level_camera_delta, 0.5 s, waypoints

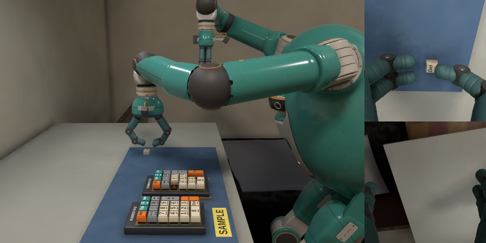R 84 128 1203, 0 100 0, -12 0 -99, 126, tips 0 -75 146, 12 74 147, -12 74 147. L -99 308 918, 0 100 -2, -100 1 6, 21, tips 0 20 130, 12 -19 131, -12 -18 131. Camera 349, 0 25 97, 100 1 0

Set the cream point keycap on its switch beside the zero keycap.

R500500500 L491505513501501500501t500500500i500501500m500500500
